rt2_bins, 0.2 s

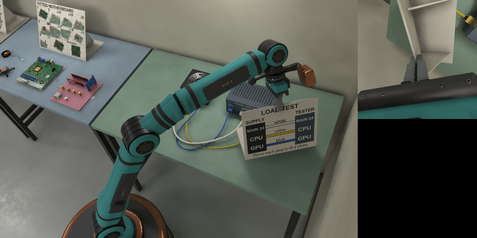R 854 -265 256, -10 -36 -93, 41 83 -37, 3. Base. Camera 200 -759 1227, 27 57 -78, 80 -58 -15

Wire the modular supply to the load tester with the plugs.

0 108 134 127 133 127 86 255 128 128 128
